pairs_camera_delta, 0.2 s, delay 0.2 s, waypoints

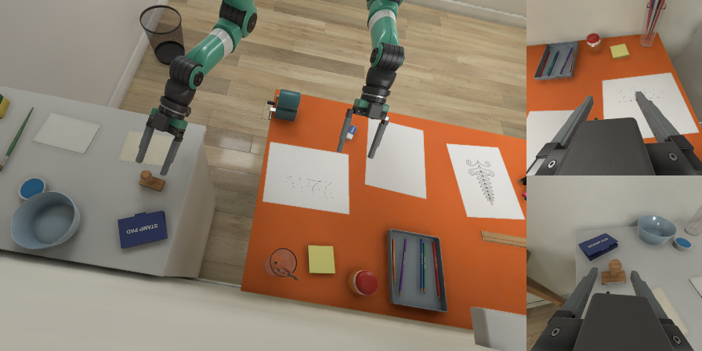R -286 -29 657, -43 88 22, -89 -46 8, 62. L 262 -69 720, -18 91 37, -98 -18 -4, 80. Camera 704, 11 -37 -92

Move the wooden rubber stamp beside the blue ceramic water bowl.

R: position x=-19 y=+34 z=+3 rotation rx=+2.3 ry=+0.9 rz=-0.1 grip=-17 | L: position x=+0 y=+0 z=+0 rotation rx=+0.2 ry=+0.1 rz=+0.0
